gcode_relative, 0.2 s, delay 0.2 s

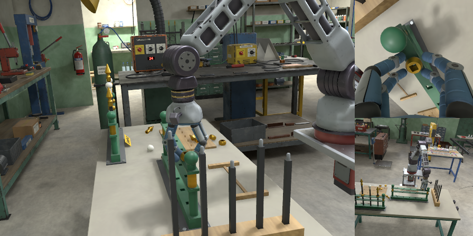R 850 131 183, -1 1 -100, 89 -46 -2, 29, tips 18 -22 147, 18 23 147, -18 22 146, -18 -22 147. Base. Camera 1014 917 505, -18 -95 -26, -98 20 -5

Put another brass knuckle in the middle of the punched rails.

G91 G1 X-17.7 Y-33.1 Z10.8 A0.0 B0.0 C-2.2 S35.9
M100 (thumb) -0.1 -3.8 -0.7
M100 (index) 0.0 3.9 -0.2
M100 (middle) 0.0 3.9 0.1
M100 (ring) 0.0 -3.1 0.0
